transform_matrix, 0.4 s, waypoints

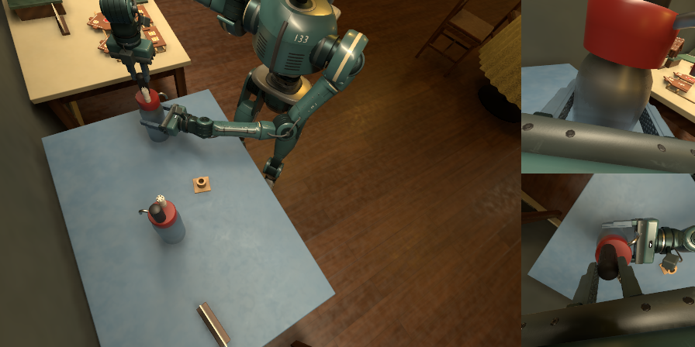R 466 -306 1146, 0 0 -100, -42 91 0, 28. L 479 -305 984, 25 -96 -8, -97 -25 0, 79. Base. Camera 879 255 1768, -47 -11 -88, -49 86 15
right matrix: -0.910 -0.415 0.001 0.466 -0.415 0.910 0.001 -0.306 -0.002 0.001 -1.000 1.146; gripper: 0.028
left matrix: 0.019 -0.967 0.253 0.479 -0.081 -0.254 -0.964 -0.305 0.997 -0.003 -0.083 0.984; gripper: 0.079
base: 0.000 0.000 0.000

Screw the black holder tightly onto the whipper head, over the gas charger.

right matrix: -0.876 0.482 0.001 0.466 0.482 0.876 0.001 -0.306 0.000 0.001 -1.000 1.146; gripper: 0.018
left matrix: 0.014 -0.967 0.253 0.479 -0.084 -0.254 -0.964 -0.305 0.996 -0.008 -0.085 0.984; gripper: 0.068
